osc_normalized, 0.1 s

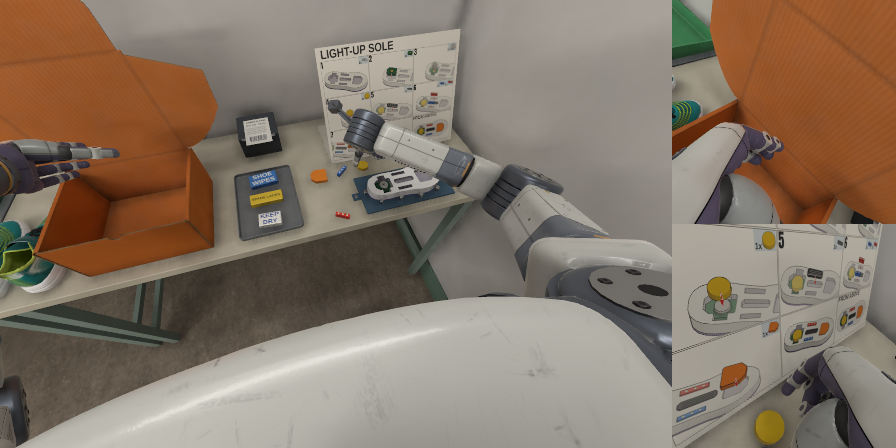R 624 -251 44, 23 13 -97, 50 -87 0, 35, tips 15 12 125, 15 82 125, 6 43 75, -10 40 66, -21 39 59. L 559 307 260, 56 -62 -55, -59 -76 26, 96, tips 15 12 123, 21 -106 124, 4 -106 125, -13 -107 122, -28 -104 102. Base. Camera 116 -18 566, 50 -14 -86, -27 -96 0

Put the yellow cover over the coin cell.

[0.004, 0.000, -0.037, 0.000, 0.000, 0.000, 0.43, 0.000, 0.000, 0.000, 0.000, 0.000, 0.000, 0.000, 0.000, 0.000, 0.000, 0.000, 0.000, 0.000, 0.000, 0.000, 0.000, 0.000, 0.000, 0.000, 0.000, 0.000, -1.00, 0.000, 0.000, 0.000, 0.000, 0.000, 0.000, 0.000, 0.000, 0.000, 0.000, 0.000, 0.000, 0.000, 0.000, 0.000, 0.000, 0.000, 0.000]
